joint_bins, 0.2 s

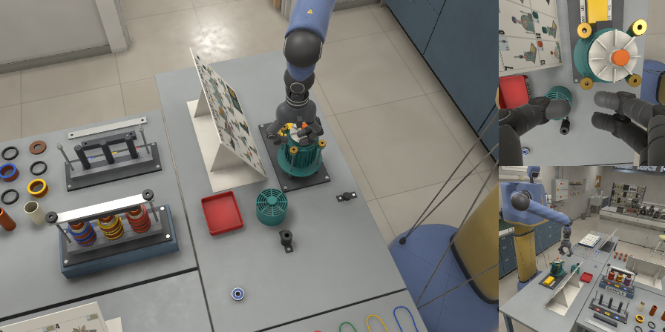R joints 103 45 -122 112 -66 1 -20, 687 -287 245, -2 0 -100, -99 11 2, 27, tips 0 -26 158, 15 24 160, -15 24 160. Torso joints 901. Base. Camera 1033 484 1357, -15 -54 -83, -96 27 0

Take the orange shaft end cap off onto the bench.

133 143 126 141 124 126 129 47 128 128 128 128 128 128 128 128 128 129 128 128 128
